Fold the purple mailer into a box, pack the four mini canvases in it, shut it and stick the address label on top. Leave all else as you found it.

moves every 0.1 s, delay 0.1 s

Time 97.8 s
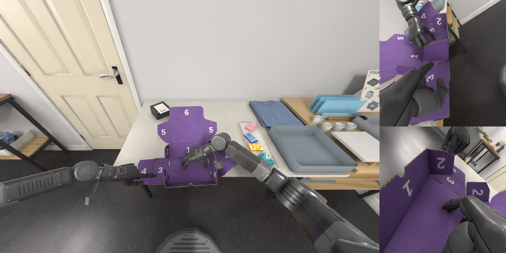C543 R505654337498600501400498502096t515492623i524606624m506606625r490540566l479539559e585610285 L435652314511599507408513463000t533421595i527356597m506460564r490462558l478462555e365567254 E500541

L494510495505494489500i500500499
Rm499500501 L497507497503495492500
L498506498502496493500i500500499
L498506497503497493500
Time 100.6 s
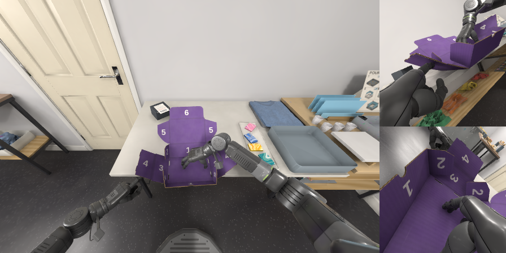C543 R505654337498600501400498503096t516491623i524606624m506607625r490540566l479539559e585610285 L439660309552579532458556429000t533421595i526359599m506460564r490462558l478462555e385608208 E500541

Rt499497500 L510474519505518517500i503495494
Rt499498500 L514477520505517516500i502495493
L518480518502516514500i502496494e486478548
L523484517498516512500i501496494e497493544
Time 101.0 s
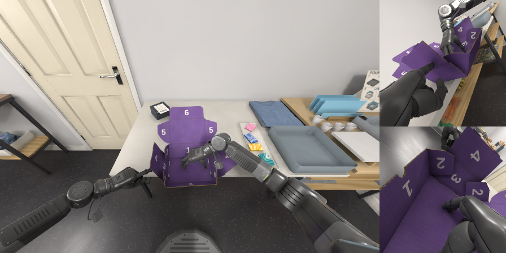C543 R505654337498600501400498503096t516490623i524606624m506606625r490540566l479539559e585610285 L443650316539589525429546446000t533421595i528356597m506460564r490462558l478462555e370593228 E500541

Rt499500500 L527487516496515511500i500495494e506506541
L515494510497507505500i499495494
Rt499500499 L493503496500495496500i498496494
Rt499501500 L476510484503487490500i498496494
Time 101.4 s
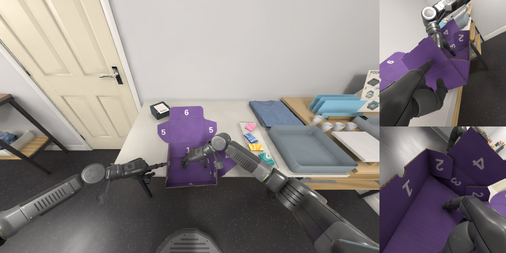C543 R505654337497600501400497502096t516490623i524606624m507606625r490540566l479539559e585610285 L450646320532593516418536456000t533421595i527352592m506460564r490462558l478462555e370592243 E500541

Rt499502500 L474513476502487489500i499496493
Rt499503501 L477515472499490489500i501496494
L480513465497494488500i503498497
L483510456496498489500i503501501
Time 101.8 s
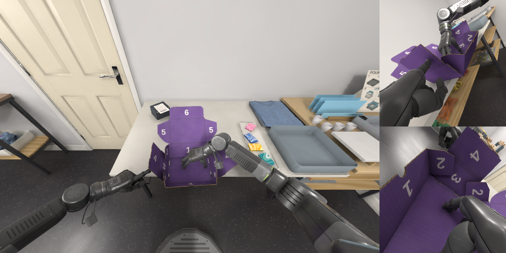C543 R505654337498600501400498503096t515491623i524606624m506607625r490540566l479539559e585610285 L440651309544587523433549444001t533421595i526350587m506460564r490462558l478462555e370592226 E500541

Rt500502500 L486500451497504493500i501504506
Rt500501500 L490489451498509497500i499506509e499477468
L495487466499508499500i499506508e495476482
Rt500501500m500498500 L500493486e497489494
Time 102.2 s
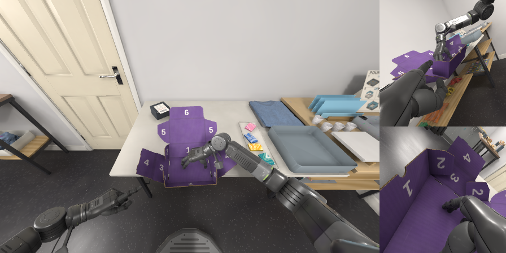C543 R505654337498600501400498503096t515491623i524606624m506607625r490540566l479539559e585610285 L434650289553583517434553446000t533421595i527354593m506460564r490462558l478462555e373589207 E500541

Li500502502e499498499
hold
Rm500498501
hold
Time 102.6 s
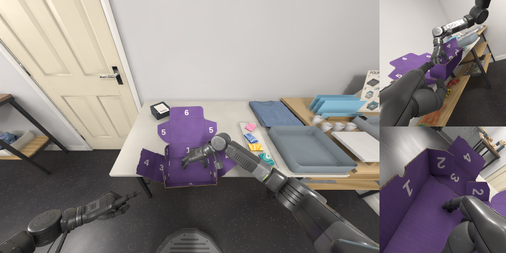C543 R505654337498600501400498503096t515491623i524606624m506607624r490540566l479539559e585610285 L434649287554583516434553447000t533421595i527357597m506460564r490462558l478462555e372586205 E500541

L501500501
Rm500498502 L501501502
hold
hold
hold
hold
Rm500498501
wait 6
Rt501501500m500497501
hold
hold
hold
hold
Rm500497502
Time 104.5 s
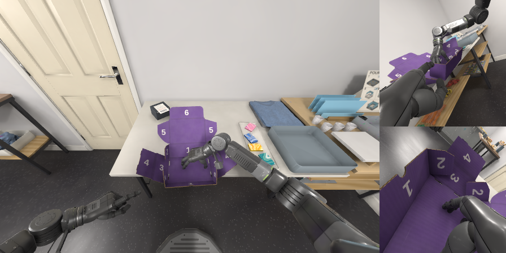C543 R505654337498600501400498502096t516491623i524606624m506606626r490540566l479539559e585610285 L434650287554583516434553447000t533421595i527357597m506460564r490462558l478462555e372587205 E500541

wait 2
Rt500498501
Rt499497500
hold
Rt499498499m500498501
Rt499498499
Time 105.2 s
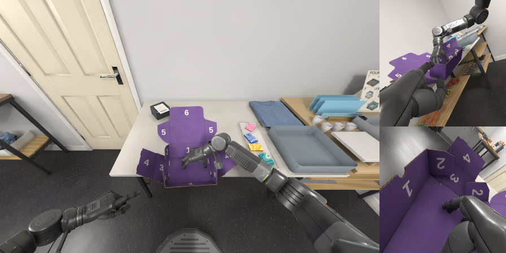C543 R505654337498600501400498503096t515489623i524606624m506606626r490540566l479539559e585610285 L434650287554583516434553447000t533421595i527357597m506460564r490462558l478462555e373587205 E500541

hold
Rt500499500
hold
Rm501498500
Rm501499500
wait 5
Rm500498502
hold
Rt500500499
hold
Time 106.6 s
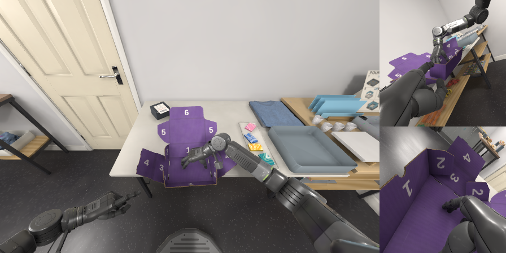C543 R505654337498600501400498503096t515488623i524606624m506606625r490540566l479539559e585610285 L434650287554583516434553447000t533421595i527357597m506460564r490462558l478462555e373587205 E500541

Rt500501499
Rt500500501
Rt500500501
Rm500498501
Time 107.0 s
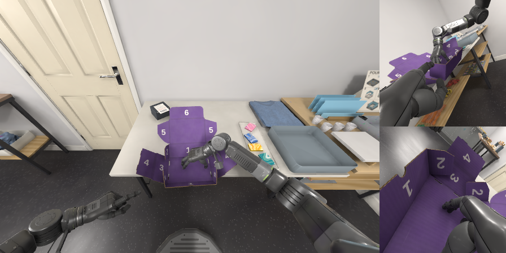C543 R505654337497600501400497503096t515488622i524606624m506606625r490540566l479539559e585610285 L434650287554583516434553447000t533421595i527357597m506460564r490462558l478462555e372587205 E500541

Rt500499500
Rt500499500
hold
hold
hold
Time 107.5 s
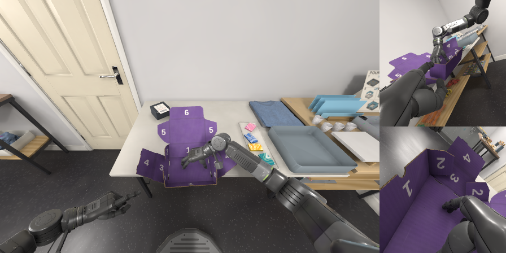C543 R505654337498600501400498503096t515488623i524606624m506606625r490540566l479539559e585610285 L434650287554583516434553447000t533421595i527357597m506460564r490462558l478462555e373587205 E500541

Re502495505
Re505489508
R502505500i500496501e506487509 L501499502500501501500
R504487500t500506501i500490501m500493500e506489507 L505487513500502506500
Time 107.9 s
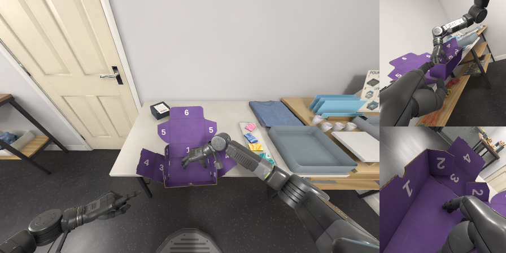C543 R505654337498600501400498502096t515488623i524606624m506606625r490540566l479539559e586608287 L434650287554583516434553447000t533421595i527357597m506460564r490462558l478462555e373587205 E500541

R507463500499500498500t500511501i500485501m500488500 L511470528499503513500
R505456500500503500500t500511501i500488500 L513467531499503514500
R504473498500506501500t500512500i500489500m500489500 L511476522500503510500
R502486495500508502500t500512500i500488500m500488500 L507484514501502507500e492477526
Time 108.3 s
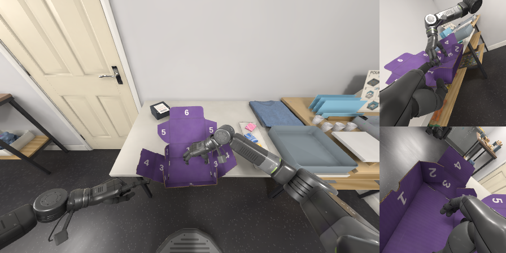C543 R507641336499600501400499506078t515499624i524590625m506595625r490540566l479539559e590602288 L438640296540591513424541450000t533421595i527357597m506460564r490462558l478462555e364574219 E500541

R501488493501508503500t500512500i500488500m500488500 L506486512500501506500e495481523
R501488493501508503500t500512500i500489500m500488500 L506485512500501506500e497481524
R501489494501508503500t500511500i500495500m500489500 L507485513500502506500e499489519
R501491496501508503500t500508500i500496500m500495500 L506489513500501505500e501503511
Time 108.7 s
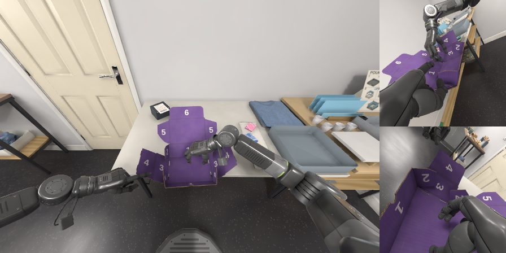C543 R507636334495600503402494517049t515513624i524576625m506580626r490540566l479539559e594603286 L440634302532594512419534452000t533421595i527357597m506460564r490462558l478462555e361564231 E500541

R500494496500507502500t500503500m500496500 L507492512499501503500e502514507
R500495496500506502500t500498500i500499500m500499500 L508494511498502502500e504521508
R501495496501506502500t501513498i499493499m500491498r500500499l500500499 L508495512498502502500e506528507
R501495496501506502500t500502500i500501500m500499500r500500501l501500500 L508495512498502502500
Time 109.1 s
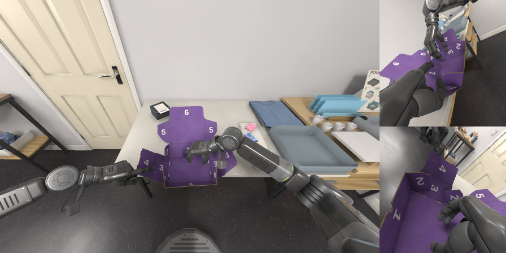C543 R506634332492600504404491527041t515518624i524574625m506574626r490540566l479539559e596603284 L442631307528596510416529454000t533421595i527357597m506460564r490462558l478462555e362568235 E500541

R501496495501506502500t500509499i500497499m500496499r500500499l500500499 L508496511497502501500
R501496495501506502500t499495501i501504501m500504501r500500501l500500501 L508495512498502501500e509528510
R500495496501506502500i500502500 L509495512498502502500e510527511
R500494495501508503500 L511496515496502502500e514530518
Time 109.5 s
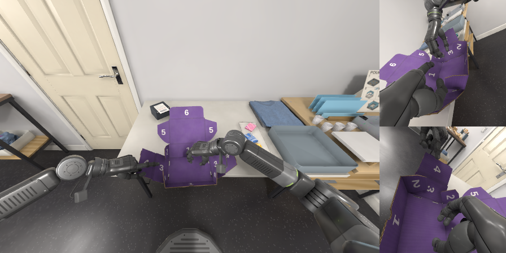C543 R506632330490599506407488536034t515523624i524572625m506572625r490540566l478539559e598604281 L445629312526596505414526455000t533421595i527357597m506460564r490462558l478462555e365581238 E500541

R500492490502514504500t500498500 L519499527492504500500
R499491484503519506500 L528502538489507498500
R498492481505523507500 L535503545486508498500e548540566
R498494480507524507500 L537503547485509498500
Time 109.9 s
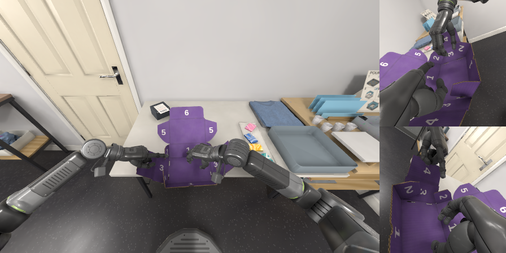C543 R505629326485598513419480555039t515520624i523574625m506574625r490540566l478539560e600608275 L454630324527596491411521459000t533421595i527357597m506460564r490462558l478462555e376597253 E500541

R496497478508525507500 L538503547485509498500
R495499478509525506500 L536502545486508498500
R495502477509525505500 L523501529491505499500
R495503476510525505500 L509500511
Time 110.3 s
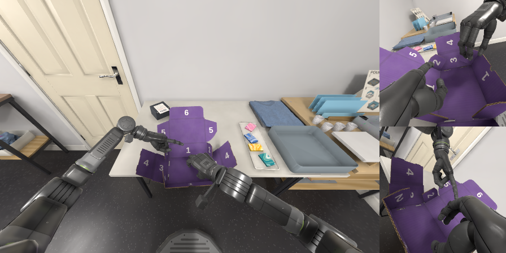C543 R503628317483594530446465577039t515520624i523574625m506574625r490540566l478539560e594621260 L469631342527590466407515467000t533421595i527357597m506460564r490462558l478462555e399603281 E500541

R494503476510526505500
R493504476509525504500e461522450
R494510476509523504500e467514452
R496515477508521503500e475507455
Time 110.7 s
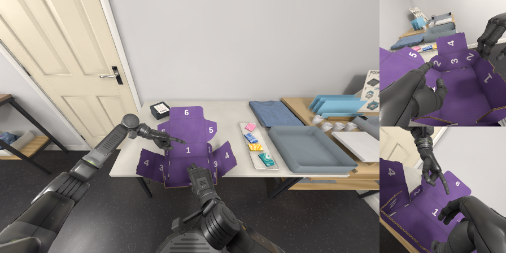C543 R501629308490588547480452585039t515520624i523574625m506574625r490540566l478539560e579633239 L470631344527590466407515467000t533421595i527357597m506460564r490462558l478462555e403603286 E500541

R498512484505513502500e485503471
hold
hold
R501499501
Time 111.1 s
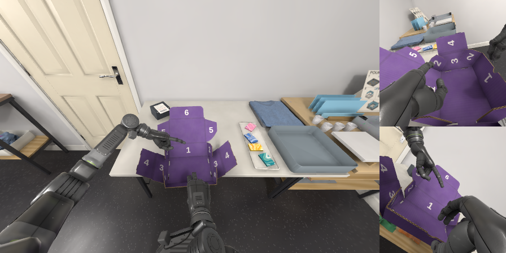C543 R501633303496584554495446584039t515520624i523574625m506574625r490540566l478539560e572635227 L470631344527590466407515467000t533421595i527357597m506460564r490462558l478462555e403603286 E500541

hold
Lt504498500m500501504r500501501
Lt512493497m499498530r500504512l501502503
Lt519486492m499460560r498485549l498497528
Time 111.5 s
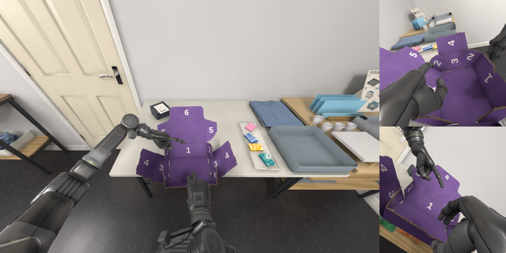C543 R501633303496584554494446584039t515520624i523574625m506574625r490540566l478539560e572635226 L470631343527590466407515467000t535420595i527357597m506460567r490463559l478462555e403603286 E500541

Lt518481484m499401544r494433559l488464549
Lt513483481m499391507r493397530l480420531
Lt504488485m499425478r494412496l484422506
Lt499493491m500473481
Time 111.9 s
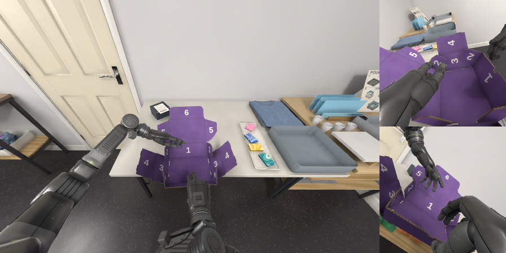C543 R501633303496584554494446584039t515520624i523574625m506574625r490540566l478539560e572635227 L470631343527590466407515467026t558401579i527357597m504362615r484385618l464409605e403603285 E500541

Lt498497498m500492493r499488491l500486489
Li499504505m500507506r500493494l500495495
Li498505506m500514512r500495495
Li497505506m499514512
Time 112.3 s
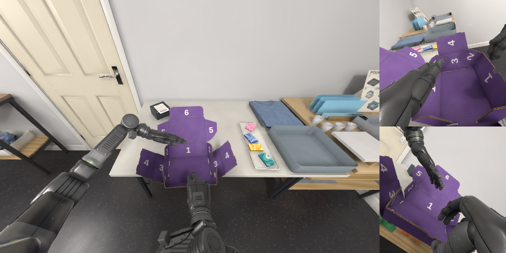C543 R501633303496584554494446584039t515520624i523574625m506574625r490540566l478539560e572635227 L470631343527590466407515467026t556396574i527358599m504352607r483359602l461380589e403603286 E500541

Li497513511m499515510
Li498513511m499516509
Li499514510m500516509
Li499515509m500517507
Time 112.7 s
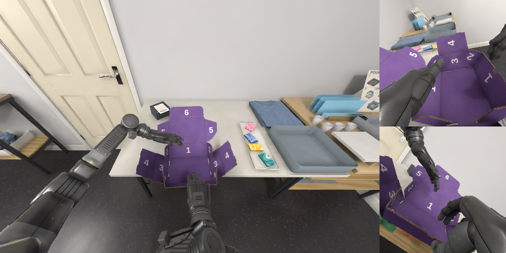C543 R501633303496584554494446584039t515520624i523574625m506574625r490540566l478539560e572635227 L470631343527590466407515467009t556396574i523372612m503372621r482357599l460380588e403603285 E500541

Li499515508m500517506
Li499515507
Li499516506m500510502
Li499516505m500506500
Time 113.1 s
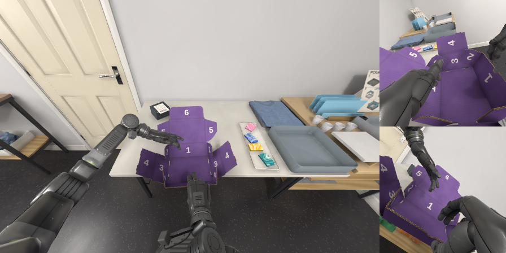C543 R501633303496584554494446584039t515520624i523574625m506574625r490540566l478539560e572635227 L470631343527590466407515467000t556396574i522390621m503391628r482357599l460380588e403603285 E500541

Li499516504m500505500
Li499514502m500505499
Lm500505499
Li500506500m500505499
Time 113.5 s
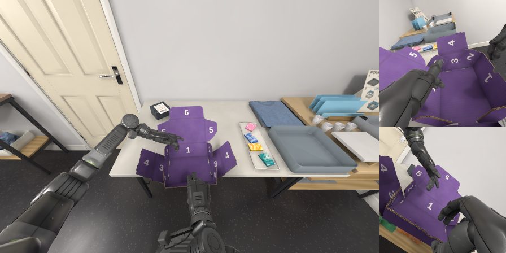C543 R501633303496584554494446584039t515520624i523574625m506574625r490540566l478539560e572635227 L470631343527590466407515467000t556396574i521410626m503398628r482357599l460380588e403603285 E500541

Li500505499m500505499
L500499499m500505498
Lm500505498
hold
hold
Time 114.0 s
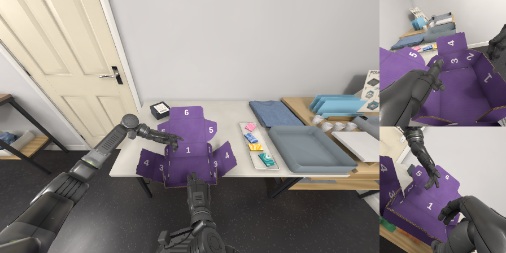C543 R501633303496584554494446584039t515520624i523574625m506574625r490540566l478539560e572635227 L470631343527590466407515467000t556396574i521416625m504406626r482357599l460380588e402603285 E500541

R500507505t500505500i500496500m500495500 L501503500
R499514509501500500500 L501508500
R499517511t500505500i500496500m500495500 L500510500
R500517510t500504500i500496500m500494500 L500509500
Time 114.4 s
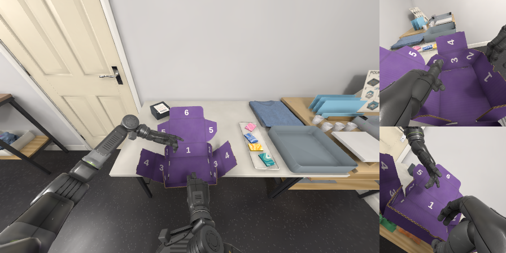C543 R500636305496584554494446584032t515523624i523571625m506570626r490540566l478539560e573635227 L470633343527590466407515467000t556396574i521416625m504407625r482357599l460380588e403603285 E500541

R500518510t500504500i500496500m500495500 L500510499
R499516510t500504500i500496500m500494500 L501510499
R500510506t500504500i500496500m500494500 L501510499
Rt500504500i500496500m500494500 L500509500
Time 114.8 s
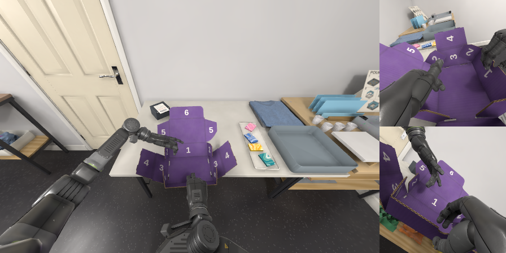C543 R500644309496584554494446584022t515528624i523566625m506564626r490540566l478539560e573635229 L470637343527590466407515467000t556396574i521416625m504407625r482357599l460380588e403605284 E500541

Rt500504500i500496500m500494500 L500509500
Rt500505500i500496500m500494500 L500509500500500501500
Rt500505500i500496500m500494500
Rt500505500i500496500m500494499 L501501500
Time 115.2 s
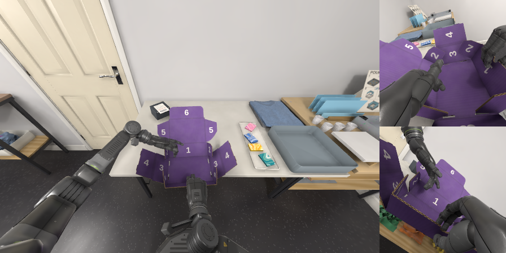C543 R500644309496584554494446584011t515533624i523562625m506557626r490540566l478539560e573635229 L469642343526590466407514467000t556396574i521416625m504407625r482357599l460380588e404606284 E500541

Rt500505500i500496500
R500499501499501500500t500505500i500495500 L501501500
R500499504491501499500t500500499i500495500m500499500e492502510 L500507500
R500498508482500499500t500499499i500495500e484503519 L500513499
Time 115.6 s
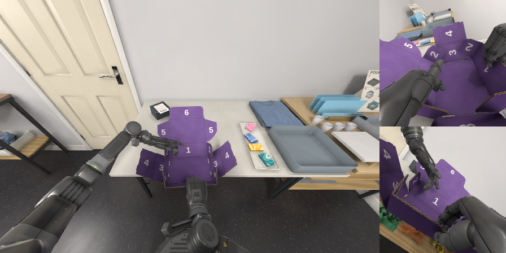C543 R500644309496584554495446584003t515537625i524557625m506553626r490540566l478539560e573635229 L469642343526590466407514467000t556396574i521416625m504407625r482357599l460380588e404606284 E500541

R500497512477500499500t500504499i500498500e477504525 L500510500
R500496513476500499500t502519494i499495497m499493496r500500498l501500498e472503529
R499495514476500498500t504533486i497489494m499487492r500500497
R499496515476500498500t505540478i496484491m498482488l501500497 L501499500
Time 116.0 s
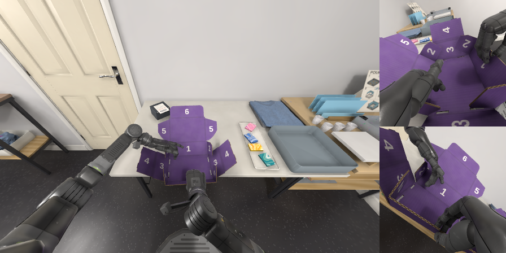C543 R500644313498596526494474596000t515537625i524553625m506552626r490540566l479539560e564636239 L469646343526590466407514467000t556396574i521416625m504407625r482357599l460380588e405607283 E500541

R499497515477500499500t505538479r500500497
R500498515478500499500r500500497l501500497 L500500499
R500499510486499499500i496485493r500500497 L497504497
R500500503495500500500m498482489r500500497l500500498 L494508495501501500500
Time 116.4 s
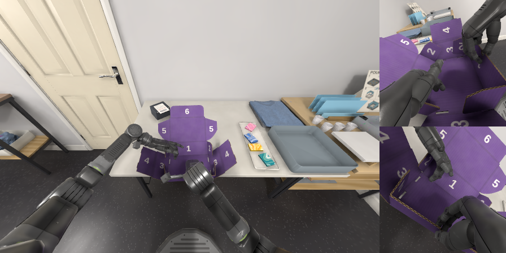C543 R499643318501600492494508600000t515539624i524552624m507552625r490540562l479539556e551634253 L469646343526590466407514467000t556396574i521416625m504407625r482357599l460380588e405607283 E500541

Rr500500497l500500498 L497506488502501500500
L501503482503502500500
Rr500501497l500501498 L503503479503502500500
L504504479502502501500
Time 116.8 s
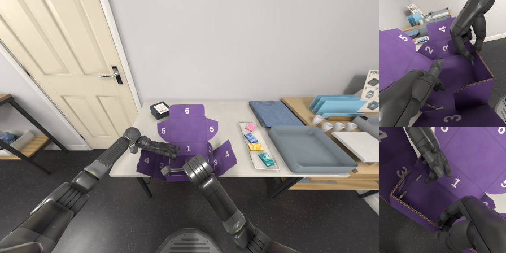C543 R499643319501599488494512599000t515540624i525552624m506552625r491540559l479539554e549633255 L468648339526591469406516469000t556396574i521416625m504407625r482357599l460379588e402609279 E500541

L505505480501501501500
Rr499501499l500501499 L504507481500501500500
L504508482500501500500
L504508483
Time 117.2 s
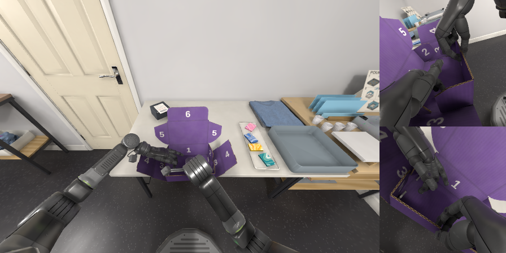C543 R499643319501599488494512599000t515540624i525552624m506552625r490541557l479541552e549633255 L469650331525593472406516471000t556396574i521416625m504407625r482357599l460379588e399611273 E500541

Ri495485492r500502499l500501499 L503506489
hold
hold
R501500503
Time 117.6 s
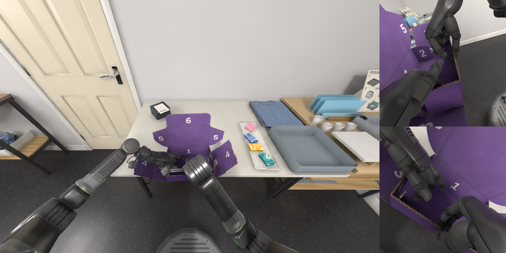C543 R499643319501599488494512599000t515540624i523552624m506552625r490543556l478542551e549633255 L470651327525593473406517472000t556396574i521416625m504407625r482357599l460379588e397612270 E500541

R501500505
R501501505500500500500 L501503500500501500500
L501504501502502500500
L501505502503502501500
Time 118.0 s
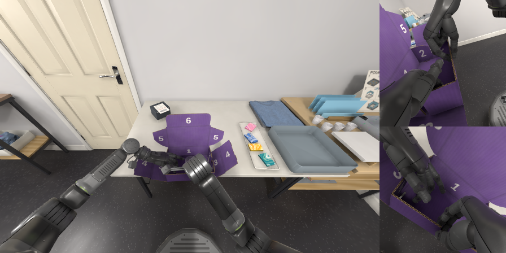C543 R499643320501599488494512599000t515540624i523552624m506552625r490543556l478542551e549633256 L470652327524593473405517472000t556396574i521416625m504407625r482357599l460379588e397612270 E500541

L501506503503502501500
L501506503503502500500
L501506503502502500500
L500506503502502501500
